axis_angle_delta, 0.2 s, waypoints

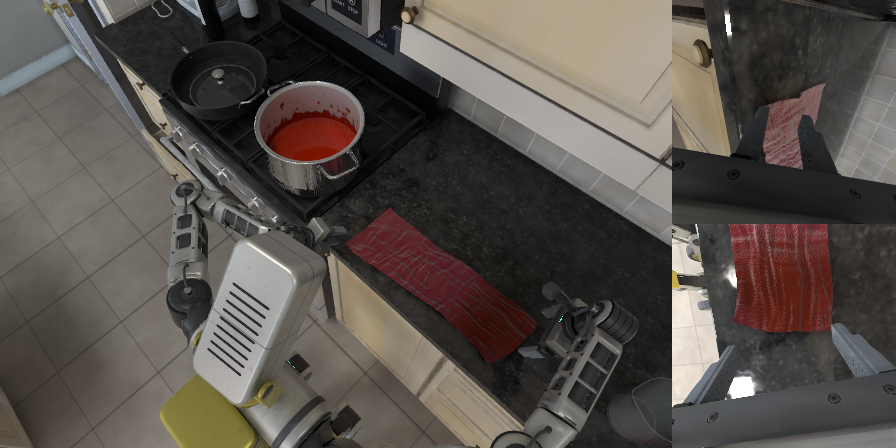R 539 -345 1033, -3 30 -95, 100 9 0, 99. L 430 164 980, 73 -12 -67, 65 -17 74, 33. Camera 68 -254 1996, 33 38 -86, 70 -71 -5

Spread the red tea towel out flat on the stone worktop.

right position: 0.0 0.0 0.0
left position: -1.5 0.4 2.5; rotation: 0.01 0.32 -0.95 7.9; gripper: 4.0
